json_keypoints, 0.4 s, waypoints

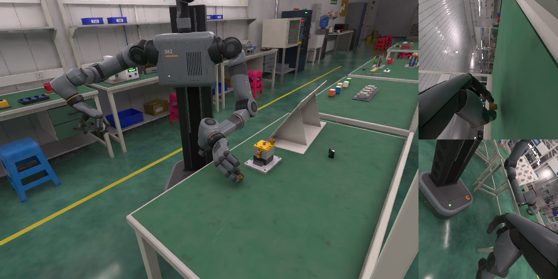R 399 -367 761, 24 -11 -96, -16 98 -15, 36, tips 17 10 114, 27 82 115, 6 44 74, -13 40 67. L 626 246 712, 36 73 -58, -92 19 -33, 6, tips 17 -31 123, 25 -61 125, 6 -45 64, -14 -42 57. Base. Camera 1240 224 1163, -88 -10 -46, -9 100 -5
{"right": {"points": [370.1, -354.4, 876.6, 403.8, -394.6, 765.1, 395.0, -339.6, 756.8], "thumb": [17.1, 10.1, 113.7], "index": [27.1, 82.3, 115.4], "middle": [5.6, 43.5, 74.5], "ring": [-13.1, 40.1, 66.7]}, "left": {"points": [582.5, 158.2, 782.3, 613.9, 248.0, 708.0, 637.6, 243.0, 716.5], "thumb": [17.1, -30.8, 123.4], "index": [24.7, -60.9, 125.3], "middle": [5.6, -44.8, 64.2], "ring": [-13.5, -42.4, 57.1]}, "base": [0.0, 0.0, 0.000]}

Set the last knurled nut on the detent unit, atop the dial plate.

{"right": {"points": [370.0, -354.4, 876.7, 403.7, -394.5, 765.2, 394.9, -339.8, 756.9], "thumb": [17.2, 10.6, 113.9], "index": [26.9, 82.0, 115.1], "middle": [5.6, 43.5, 74.6]}, "left": {"points": [581.8, 158.6, 773.4, 615.8, 247.8, 700.0, 634.2, 243.9, 706.6], "thumb": [18.3, -35.7, 122.2], "index": [23.7, -55.4, 123.7], "middle": [5.6, -44.9, 65.3], "ring": [-13.6, -42.1, 58.4]}}
